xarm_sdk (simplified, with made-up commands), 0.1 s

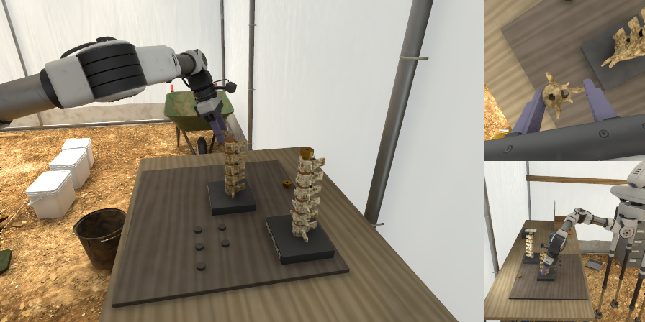R 873 -89 159, 21 -27 -94, -79 -61 0, 53. Base. Camera 293 -732 502, 64 62 -45, 70 -72 0
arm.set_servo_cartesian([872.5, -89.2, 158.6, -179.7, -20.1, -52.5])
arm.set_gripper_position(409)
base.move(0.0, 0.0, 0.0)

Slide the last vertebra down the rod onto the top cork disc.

arm.set_servo_cartesian([869.1, -96.1, 175.6, -179.7, -20.1, -43.0])
arm.set_gripper_position(332)
base.move(0.1, 0.0, 0.0)
